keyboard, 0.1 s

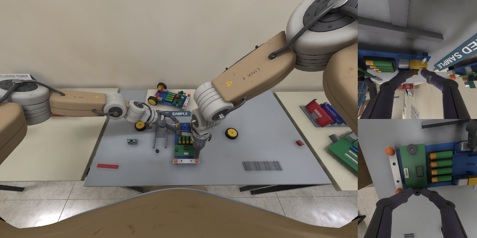R 76 519 208, 0 100 0, 15 0 99, 15, tips 0 -16 146, 0 15 147. L -7 526 345, 69 69 21, -29 -1 96, 13, tips 0 15 146, 0 -15 147. Base. Head 0 54. Camera 1381, 0 81 58, 100 0 0

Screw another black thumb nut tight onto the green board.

R> e11 x15 thumb 0 5 -3 index 0 -7 -4 L> z4
